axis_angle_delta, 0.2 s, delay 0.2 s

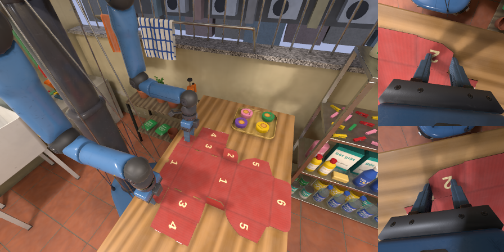R 369 -195 917, 0 9 -100, 0 100 9, 42. L 367 135 918, 0 -9 -100, -1 100 -9, 41. Base. Camera 631 -379 1574, -32 63 -71, 91 41 -5

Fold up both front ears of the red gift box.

right position: 0.0 1.7 3.6; rotation: 1.00 0.02 0.00 1.5; gripper: 4.0
left position: 0.0 -1.7 3.5; rotation: -0.99 -0.10 -0.02 1.5; gripper: 4.0
